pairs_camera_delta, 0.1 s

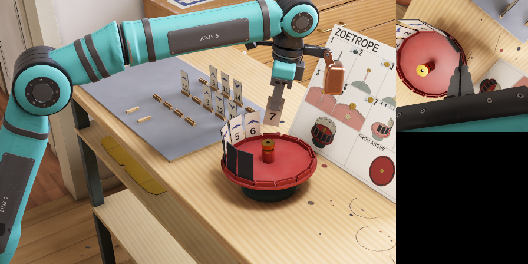R 178 -64 1523, -13 84 53, 15 -51 85, 1. Camera 888, -8 -86 -51

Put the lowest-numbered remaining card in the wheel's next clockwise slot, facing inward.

position x=+2 y=+18 z=+11 rotation rx=+0.0 ry=+0.1 rz=-0.2 grip=-1
